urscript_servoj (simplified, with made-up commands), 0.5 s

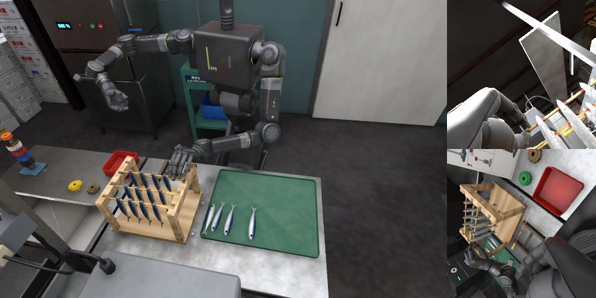R joints 73 75 -73 96 140 -63 83, 448 -252 310, -4 100 5, 38 6 -92, 16, tips 15 25 124, 15 69 126, 6 43 74, -10 40 66, -21 39 59. L joints 26 12 -43 85 92 50 -84, 616 107 200, 95 19 -24, -25 3 -97, 0, tips 14 -39 124, 21 -53 125, 4 -52 125, -13 -50 121, -27 -51 109. Torso joints 380. Base. Camera 1025 599 876, -61 -40 -68, -50 87 -7
right: servoj([1.2824, 1.3144, -1.2768, 1.6722, 2.4350, -1.0933, 1.4484])
right: rq_move(212)
right: set_thumb([0.015, 0.025, 0.124])
right: set_index([0.015, 0.069, 0.126])
right: set_middle([0.006, 0.043, 0.074])
right: set_ring([-0.010, 0.040, 0.066])
right: set_little([-0.021, 0.039, 0.059])
left: servoj([0.4613, 0.2153, -0.7546, 1.4893, 1.6036, 0.8765, -1.4599])
left: rq_move(255)
left: set_thumb([0.014, -0.039, 0.124])
left: set_index([0.021, -0.053, 0.125])
left: set_middle([0.004, -0.052, 0.125])
left: set_ring([-0.013, -0.050, 0.121])
left: set_little([-0.027, -0.051, 0.109])
set_torso([0.380])
set_base([0.000, 0.000, 0.0000])

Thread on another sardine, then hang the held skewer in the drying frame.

right: rq_move(211)
right: set_index([0.014, 0.069, 0.126])
right: set_middle([0.006, 0.044, 0.074])
left: servoj([0.4496, 0.2132, -0.7514, 1.4786, 1.6176, 0.8679, -1.4599])
left: set_thumb([0.016, -0.062, 0.114])
left: set_index([0.020, -0.044, 0.121])
left: set_middle([0.005, -0.044, 0.121])
left: set_ring([-0.012, -0.047, 0.119])
